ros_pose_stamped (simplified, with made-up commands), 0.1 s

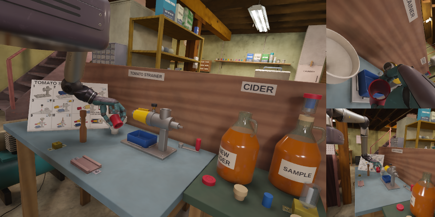R 489 253 867, 16 -43 -89, 84 -42 35, 33, tips 14 21 124, 24 69 126, 6 70 124, -10 43 56, -22 42 51. Camera -37 -335 1110, 82 53 -21, 56 -82 9
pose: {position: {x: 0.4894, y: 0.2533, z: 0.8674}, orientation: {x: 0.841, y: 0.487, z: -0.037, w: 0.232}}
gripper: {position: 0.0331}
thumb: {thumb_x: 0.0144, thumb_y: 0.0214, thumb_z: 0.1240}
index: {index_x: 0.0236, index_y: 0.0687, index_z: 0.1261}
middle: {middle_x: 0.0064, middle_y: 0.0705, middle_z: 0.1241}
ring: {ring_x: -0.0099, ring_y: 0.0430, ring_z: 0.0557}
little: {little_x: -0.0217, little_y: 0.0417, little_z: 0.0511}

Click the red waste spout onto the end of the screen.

pose: {position: {x: 0.5087, y: 0.2592, z: 0.8749}, orientation: {x: 0.793, y: 0.523, z: -0.105, w: 0.294}}
gripper: {position: 0.0179}
thumb: {thumb_x: 0.0185, thumb_y: 0.0501, thumb_z: 0.1154}
index: {index_x: 0.0210, index_y: 0.0483, index_z: 0.1197}
middle: {middle_x: 0.0059, middle_y: 0.0594, middle_z: 0.1207}
ring: {ring_x: -0.0101, ring_y: 0.0433, ring_z: 0.0555}
little: {little_x: -0.0212, little_y: 0.0413, little_z: 0.0514}
